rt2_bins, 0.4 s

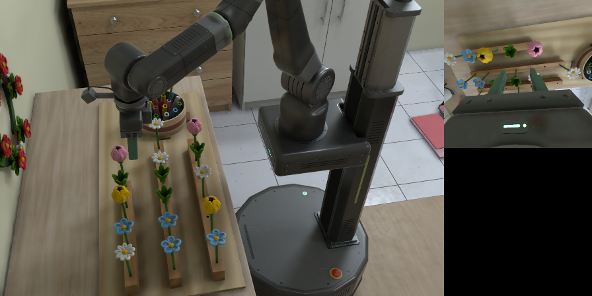R 569 248 246, 8 0 -100, -3 -100 -1, 51. Base. Camera 505 1095 1030, -12 -71 -69, -98 17 0

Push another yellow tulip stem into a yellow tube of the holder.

0 154 185 117 126 140 144 137 128 128 128
